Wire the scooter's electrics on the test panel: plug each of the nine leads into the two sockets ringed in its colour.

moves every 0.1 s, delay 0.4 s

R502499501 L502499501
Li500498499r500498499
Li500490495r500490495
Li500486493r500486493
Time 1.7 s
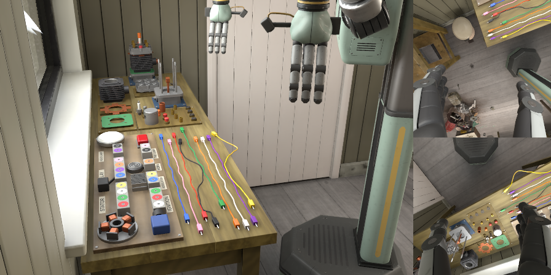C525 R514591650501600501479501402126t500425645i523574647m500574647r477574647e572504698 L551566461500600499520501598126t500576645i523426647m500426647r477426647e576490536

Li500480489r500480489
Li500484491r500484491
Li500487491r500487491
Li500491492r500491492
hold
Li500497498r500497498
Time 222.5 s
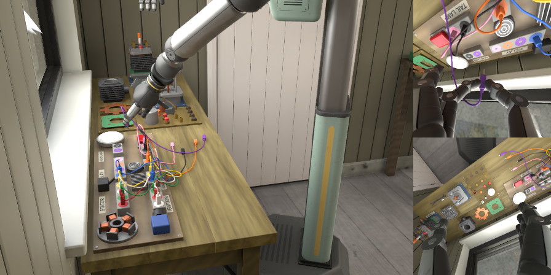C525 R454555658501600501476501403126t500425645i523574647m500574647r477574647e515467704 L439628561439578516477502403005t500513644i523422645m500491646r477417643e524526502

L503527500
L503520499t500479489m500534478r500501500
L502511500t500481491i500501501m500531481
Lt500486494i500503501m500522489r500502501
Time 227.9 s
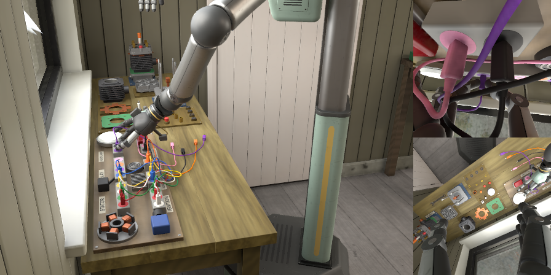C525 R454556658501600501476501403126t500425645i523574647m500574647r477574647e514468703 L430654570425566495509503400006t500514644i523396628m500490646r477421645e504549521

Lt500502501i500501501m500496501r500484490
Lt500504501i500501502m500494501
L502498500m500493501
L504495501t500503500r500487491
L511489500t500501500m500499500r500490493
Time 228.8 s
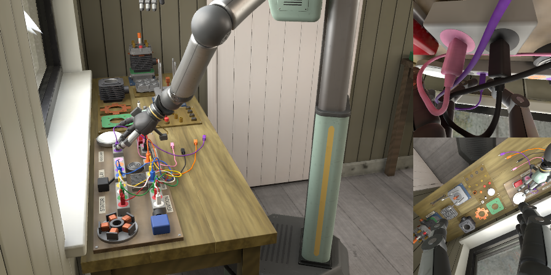C525 R454555658501600501476501403126t500425645i523574647m500574647r477574647e515467704 L430653570425566495509503400016t500517645i523397629m500484647r477405635e505548520

L515468478498528492500r500496496
L514468486497531491500i500499499r500496496
L516470494496532491500
L520477503495533491500
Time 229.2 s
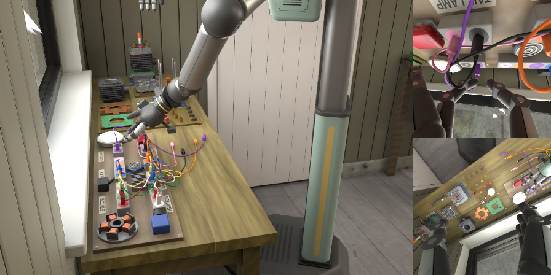C525 R454555658501600501476501403126t500425645i523574647m500574647r477574647e515467704 L438644565427568503498502400015t500517645i523398630m500484647r477400632e513539510

L525486511494533491500
L528493515493533492500
L528497517492533493500
L528499519491532494500
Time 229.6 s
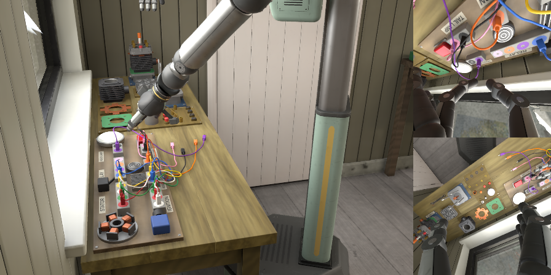C525 R454555658501600501476501403126t500425645i523574647m500574647r477574647e515467704 L445631559443577528456501410014t500517645i523397629m500485647r477400632e529524500

L529501521491532495500
L529502523491531497500
L530503526491530498500
L534507531492525498500e475505511
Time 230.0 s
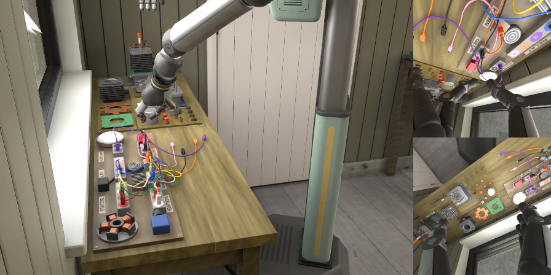C525 R454555658501600501476501403126t500425645i523574647m500574647r477574647e515467704 L457628565470586542419501441014t500516645i523397629m500485647r477401632e530522500

L537511535494518499500e476506512
L538516540497510500500
L539521543
L536523542
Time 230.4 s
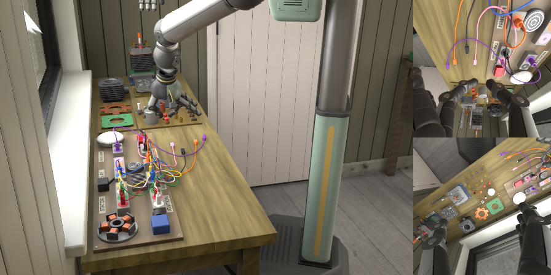C525 R454555658501600501476501403126t500425645i523574647m500574647r477574647e515467704 L471629576496593537401500488014t500516645i523397629m500485647r477401632e520525504

L533525538
L526525530
L519523523
L513519516e488514514
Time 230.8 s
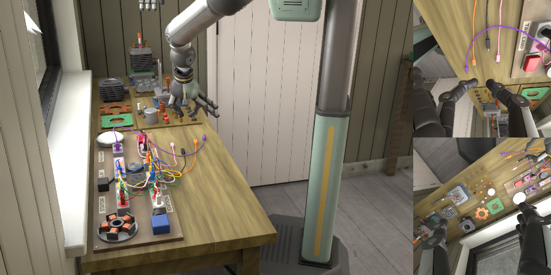C525 R454555658501600501476501403126t500425645i523574647m500574647r477574647e515467704 L485636590501594534400500501014t500516645i523397629m500485647r477401632e513529508

L510515511
L505507505
L503502502
hold
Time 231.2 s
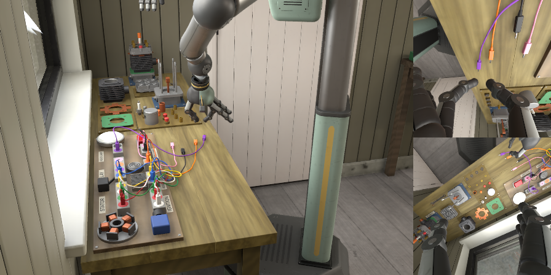C525 R454555658501600501476501403126t500425645i523574647m500574647r477574647e515467704 L497647604501594534400501500014t500516645i523397629m500485647r477401632e505538516

hold
hold
hold
hold
